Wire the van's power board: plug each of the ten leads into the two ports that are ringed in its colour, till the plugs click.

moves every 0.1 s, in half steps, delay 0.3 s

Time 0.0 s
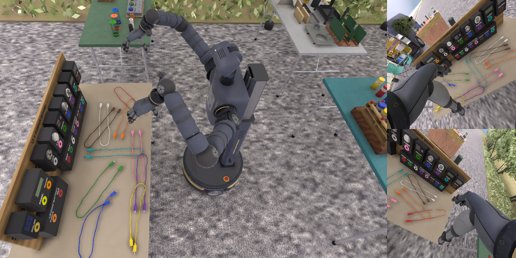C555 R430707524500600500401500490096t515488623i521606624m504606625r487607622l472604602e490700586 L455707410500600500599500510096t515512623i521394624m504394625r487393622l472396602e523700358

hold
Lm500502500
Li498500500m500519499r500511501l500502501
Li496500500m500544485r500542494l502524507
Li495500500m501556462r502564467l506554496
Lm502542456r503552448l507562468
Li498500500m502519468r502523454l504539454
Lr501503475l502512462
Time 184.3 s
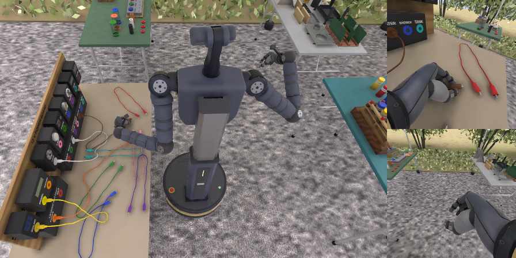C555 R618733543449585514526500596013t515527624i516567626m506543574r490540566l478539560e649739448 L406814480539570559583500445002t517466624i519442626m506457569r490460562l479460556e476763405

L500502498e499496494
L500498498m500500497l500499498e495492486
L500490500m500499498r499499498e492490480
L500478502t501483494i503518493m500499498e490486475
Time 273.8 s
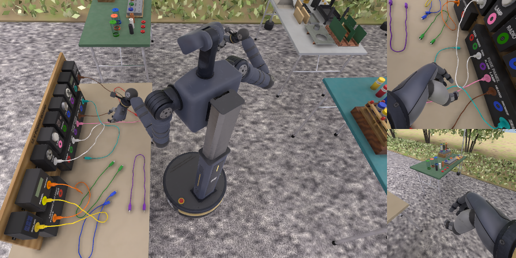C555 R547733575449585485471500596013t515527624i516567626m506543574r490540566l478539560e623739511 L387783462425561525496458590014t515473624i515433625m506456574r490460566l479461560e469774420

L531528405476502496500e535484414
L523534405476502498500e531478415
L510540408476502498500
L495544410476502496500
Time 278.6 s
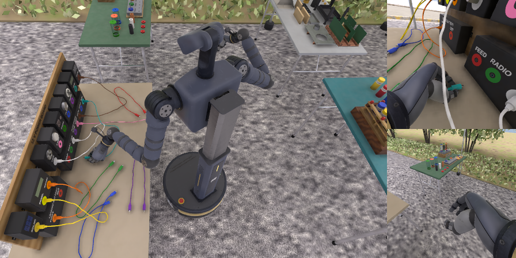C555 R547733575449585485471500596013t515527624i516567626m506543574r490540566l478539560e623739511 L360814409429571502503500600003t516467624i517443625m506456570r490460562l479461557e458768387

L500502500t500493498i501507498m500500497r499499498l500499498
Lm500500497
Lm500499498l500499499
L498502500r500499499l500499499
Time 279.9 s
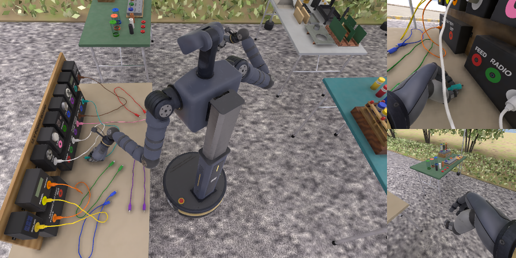C555 R547733575449585485471500596013t515527624i516567626m506543574r490540566l478539560e623739511 L360814409429571502503500600004t516467624i516443625m507455563r490458556l478458551e458768387

hold
Lt501493498
L500498500e496496493
hold
hold
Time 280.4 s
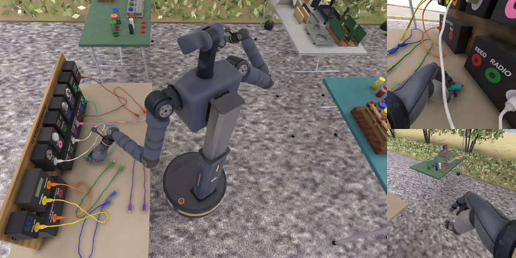C555 R547733575449585485471500596013t515527624i516567626m506543574r490540566l478539560e623739511 L360814409429571502503500600004t515467624i516442625m507455563r490457556l478458550e458768387

hold
L500502500t501497499i501504499
L500504500t500499500i500501500m500502512r500503510l501503509
Lt500495499i501506498m500502510r500502509l501503508
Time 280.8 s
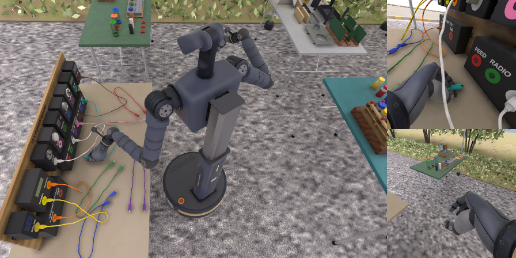C555 R546733575449585485471500596013t515527624i516567626m506543574r490540566l478539560e623739511 L360813409429571502503500600004t515467624i516442625m507455563r490457556l478458550e458768386

Lt500492498i501509497m500501504r500501504l501501504
Lm500500497r500500497l501499498
Lr500500497
Lt500491497m500500497r500500497l500500498
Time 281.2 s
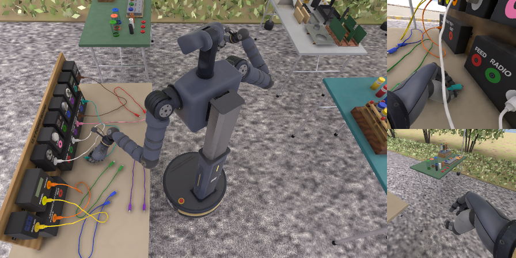C555 R547733575449585485471500596013t515527624i516567626m506543574r490540566l478539560e623739511 L360814409429571502503500600004t516468624i516442625m507457572r490460564l479461558e458768386

Lt500492498m500500497r500500497l500500498
Lm500500497l500500498
L504492499m500500497r500499498l500499498
L514482501t500490497i502509497m500499498l500499498
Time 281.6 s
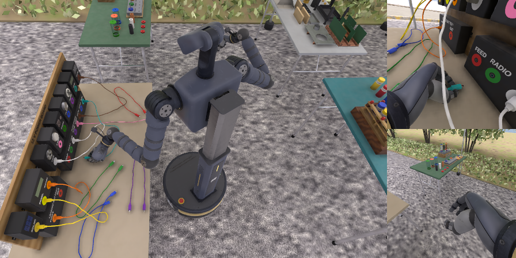C555 R547733575449585485471500596013t515527624i516567626m506543574r490540566l478539560e623739511 L360814409429571502503500600003t516467624i516442625m507457567r490459560l479460555e458768386

L538470503t500492498i501508498m500499498r500499499
L564460507r499499499l500499499
L583454514502504500500t501491498i501509497m500499499e556494470
L587452523502508500500t501489497i502511496r499499499e556492470
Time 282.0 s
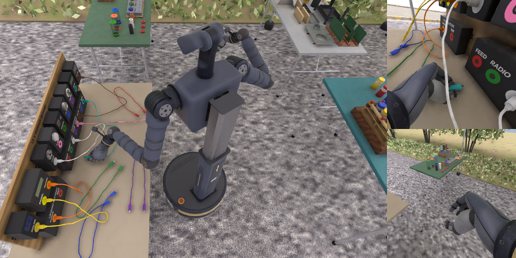C555 R546733575449585485471500596013t515527624i516567626m506543574r490540566l478539560e623739511 L362811409430571502503500600003t515467624i516442625m507456564r490459558l478459552e459768385

L578450535506512499500t502487496i502512495r500499499e549490475
L563446546508518500500t502485495i502514495e540490479
L547446552511524498500t502483494i502515494e523490481
L531446559513528499500t502482494i503517493e508492483
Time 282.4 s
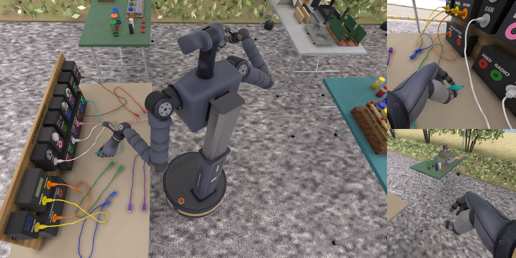C555 R547733575449585485471500596013t515527624i516567626m506543574r490540566l478539560e623739511 L380802413430571506507499600004t515468624i516443625m507455563r490458557l478458551e470767380

L516448563513528499500e490496491
L504450569513528497500t502485495i503515494e476502505
L494450577511524496500t502487496i502512495e463512524
L486450583512518495500t501492498i501507498l500500499e454520547
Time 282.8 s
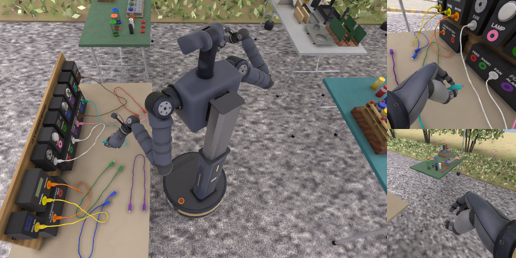C555 R547733575449585485471500596013t515527624i516567626m506543574r490540566l478539560e623739511 L389790425433570524525490596003t515467624i516443625m507455563r490457556l478458551e476765376

L479452588514510495500e446526573
L474454591514500495500t502492498e442528595
L470458590511490496500e442526616
L467460589511484496500e446516625
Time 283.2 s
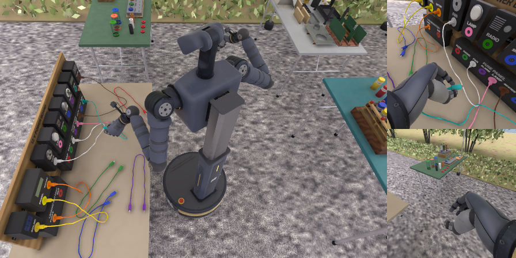C555 R547733575449585485471500596013t515527624i516567626m506543574r490540566l478539560e623739511 L388779442440570540539481590004t515467624i516442625m507455563r490457556l478458551e468767381

L466466584511478496500e451504628
L464472582509472498500e456492625
L463478578509470498500e461484620
L462480575509470498500e467474613
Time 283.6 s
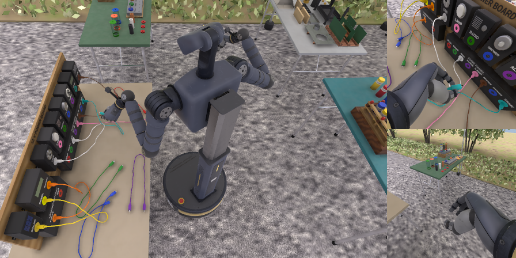C555 R546733575449585485471500596013t515527624i516567626m506543574r490540566l478539560e623739511 L381770462439568541531472591004t515467624i516442626m507455563r490457556l478458550e456772404

L458482572508470500500e468466608
L456484574508468500500e467458603
L451490575508470500500i501509497l501500501e466450599
L445492577508474502500e466442593
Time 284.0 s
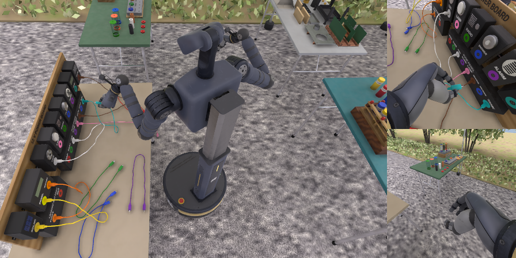C555 R547733575449585485471500596013t515527624i516567626m506543574r490540566l478539560e623739511 L372766478432566531509466594004t515467624i516442626m507455563r490457556l478458550e448769429

L437498575504478501500t501489497i502511496e462434583
L430502568502484500500t501487496i502513495e456428574
L430508553502490500500t502486496i503514495e456430555
L434512538t503484495i503515494e458440537
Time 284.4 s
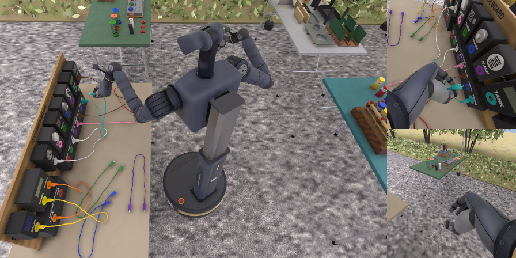C555 R547733575449585485471500596013t515527624i516567626m506543574r490540566l478539560e623739511 L361764493426565519490461592004t515467624i516442625m507455563r490457556l478458551e440758451

L444510520t503482494i503517493
L457508506
L474504498
L488502497t502488496i501512496
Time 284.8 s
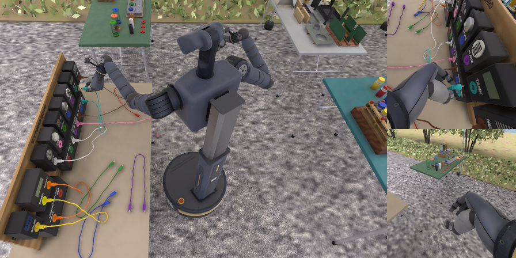C555 R546733575449585485471500596013t515527624i516567626m506543574r490540566l478539560e623739511 L347765504425564514483461591003t515467624i517442625m507455563r490457556l478458551e431744463

Lt502493498i501507498
Li501507498
hold
hold
